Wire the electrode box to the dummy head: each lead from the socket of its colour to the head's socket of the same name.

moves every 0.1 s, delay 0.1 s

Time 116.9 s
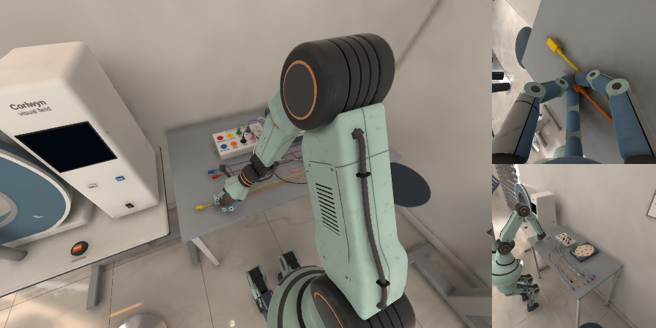C552 R474652320434571474566571526006t500492647i512503646m488505646e528527306 E478552

R500498499t500505497i489498496
R499494499t500506497i488498495m511496495
R500489499t500506497i487497494m513495494
R501485500t500506497i486496493m514494493
R502484501t500507496i485495492m515494492
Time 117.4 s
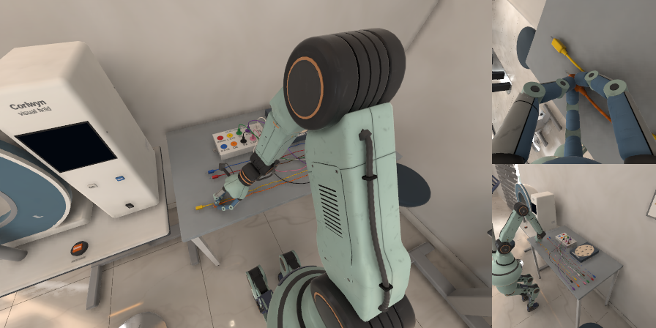C552 R474650320434571474566571526004t500494645i512503647m488504647e529526304 E478552

R503486501i484495491m516493491
R503488502t500508496i483494491m517493490
R502491501t500508496i482494490m518492489
R501495501t500508495i481493489m519491488
Rt500509495i480492488m520491487
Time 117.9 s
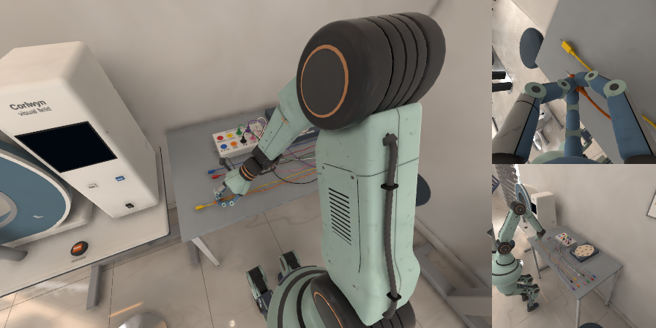C552 R475642320434571474566571526002t500496644i511503647m489504647e532521299 E478552

Rt500509494i478492487m521490486
R500500500
R500499500
R500494502501500499500
R500489505501500497500
